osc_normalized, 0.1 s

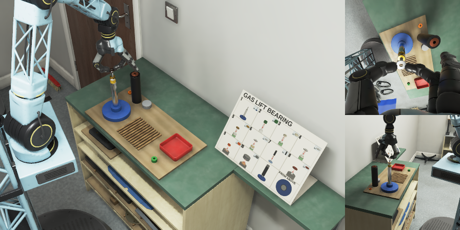R 479 299 1073, 0 0 -100, 99 -12 0, 17, tips 0 -24 158, 30 103 173, 0 16 160, -30 103 173. Camera 26 -1191 2269, 33 64 -69, 89 -45 0

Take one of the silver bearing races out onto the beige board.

[0.017, -0.046, 0.010, 0.000, 0.000, 0.000, 0.98, 0.000, 0.000, 0.000, 0.000, 0.000, 0.000, 0.000, 0.000, 0.000, 0.000, 0.000, 0.000]
